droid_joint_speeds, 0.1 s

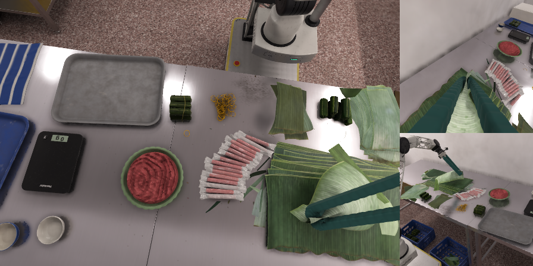R joints -14 29 84 142 -59 86, 1049 27 136, 34 -46 -82, -81 -59 0, 2. Torso joints 165. Camera 1057 -339 789, -31 -2 -95, -15 99 2

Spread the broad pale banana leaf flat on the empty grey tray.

[0.00, 0.00, 0.00, 0.00, 0.00, 0.00, 1.00, 0.000]
